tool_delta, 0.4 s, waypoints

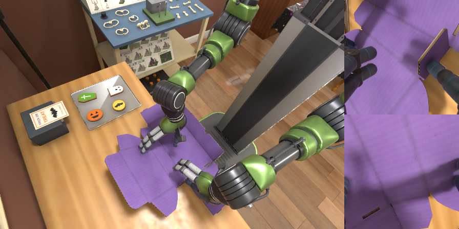R 28 654 251, -32 86 -39, -84 -45 -30, 126, tips 0 -75 146, 12 74 147, -12 74 147. L 107 618 139, -52 72 46, 54 69 -49, 61, tips 0 40 145, 12 -38 146, -12 -38 146. Base. Camera 1486, 9 86 51, 99 -11 0

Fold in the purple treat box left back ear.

R497492508497500500500t500488494i500500500m500500500 L494479557494492491498t500499500i500500500m500500500 B500500500
